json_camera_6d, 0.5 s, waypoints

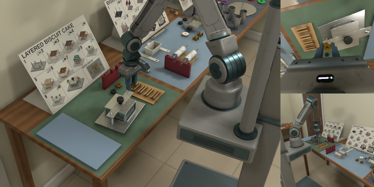R -39 -35 1693, -1 77 64, -65 48 -59, 26. Base. Camera 1982, 1 -77 -64
{"arm": {"position": [-0.039, -0.035, 1.693], "rotation": [0.761, 0.424, -0.492, -0.649, 0.485, -0.586], "gripper": 0.026}, "base": [0.000, 0.000, 0.000]}

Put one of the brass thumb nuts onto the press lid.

{"arm": {"position": [-0.039, -0.028, 1.697], "rotation": [0.772, 0.416, -0.481, -0.636, 0.491, -0.595], "gripper": 0.010}, "base": [0.000, 0.000, 0.000]}
